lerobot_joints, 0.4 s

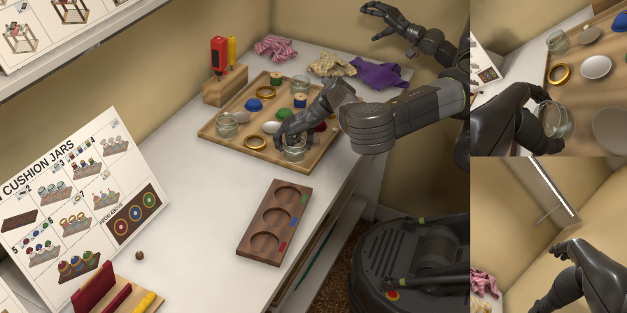R joints -19 10 16 141 3 -18 2, 411 -321 182, 89 -22 -41, 44 9 90, 96, tips 15 -12 123, 21 106 124, 4 106 125, -13 107 122, -28 104 102. L joints 93 61 -109 123 -140 76 -81, 449 278 46, 0 0 -100, -91 -41 0, 63, tips 15 -7 125, 24 -84 125, 6 -85 125, -9 -40 59, -21 -40 54. Torso joints 263. Base. Camera 43 1491 1025, 34 -70 -63, -90 -44 0
{"right_j1.pos": -19.4, "right_j2.pos": 9.7, "right_j3.pos": 16.3, "right_j4.pos": 141.3, "right_j5.pos": 3.1, "right_j6.pos": -18.1, "right_j7.pos": 2.2, "right_grip.pos": 100, "right_thumb_x.pos": 14.9, "right_thumb_y.pos": -12.1, "right_thumb_z.pos": 123.0, "right_index_x.pos": 21.1, "right_index_y.pos": 105.7, "right_index_z.pos": 124.2, "right_middle_x.pos": 4.0, "right_middle_y.pos": 106.4, "right_middle_z.pos": 125.3, "right_ring_x.pos": -12.5, "right_ring_y.pos": 106.7, "right_ring_z.pos": 121.6, "right_little_x.pos": -28.2, "right_little_y.pos": 104.4, "right_little_z.pos": 102.2, "left_j1.pos": 92.9, "left_j2.pos": 60.8, "left_j3.pos": -109.4, "left_j4.pos": 123.3, "left_j5.pos": -140.0, "left_j6.pos": 75.9, "left_j7.pos": -81.4, "left_grip.pos": 65, "left_thumb_x.pos": 15.1, "left_thumb_y.pos": -6.7, "left_thumb_z.pos": 124.5, "left_index_x.pos": 24.0, "left_index_y.pos": -84.0, "left_index_z.pos": 125.3, "left_middle_x.pos": 6.0, "left_middle_y.pos": -84.5, "left_middle_z.pos": 125.2, "left_ring_x.pos": -9.5, "left_ring_y.pos": -40.0, "left_ring_z.pos": 59.4, "left_little_x.pos": -21.2, "left_little_y.pos": -40.1, "left_little_z.pos": 54.0, "t1.pos": 262.6, "forward.pos": 0.0, "left.pos": 0.0, "turn_left.pos": 0.0}

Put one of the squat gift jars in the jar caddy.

{"right_j1.pos": -19.5, "right_j2.pos": 9.7, "right_j3.pos": 16.2, "right_j4.pos": 141.3, "right_j5.pos": 3.0, "right_j6.pos": -18.0, "right_j7.pos": 2.2, "right_grip.pos": 100, "right_thumb_x.pos": 14.9, "right_thumb_y.pos": -12.0, "right_thumb_z.pos": 123.1, "right_index_x.pos": 21.1, "right_index_y.pos": 105.6, "right_index_z.pos": 124.3, "right_middle_x.pos": 3.9, "right_middle_y.pos": 106.3, "right_middle_z.pos": 125.3, "right_ring_x.pos": -12.6, "right_ring_y.pos": 106.7, "right_ring_z.pos": 121.6, "right_little_x.pos": -28.2, "right_little_y.pos": 104.3, "right_little_z.pos": 102.2, "left_j1.pos": 98.1, "left_j2.pos": 66.8, "left_j3.pos": -109.5, "left_j4.pos": 125.1, "left_j5.pos": -135.7, "left_j6.pos": 75.4, "left_j7.pos": -86.8, "left_grip.pos": 50, "left_thumb_x.pos": 16.0, "left_thumb_y.pos": -29.2, "left_thumb_z.pos": 122.5, "left_index_x.pos": 22.9, "left_index_y.pos": -73.1, "left_index_z.pos": 124.4, "left_middle_x.pos": 6.0, "left_middle_y.pos": -73.6, "left_middle_z.pos": 123.3, "left_ring_x.pos": -10.0, "left_ring_y.pos": -41.3, "left_ring_z.pos": 56.6, "left_little_x.pos": -21.2, "left_little_y.pos": -40.8, "left_little_z.pos": 52.3, "t1.pos": 262.8, "forward.pos": 0.0, "left.pos": 0.0, "turn_left.pos": 0.0}
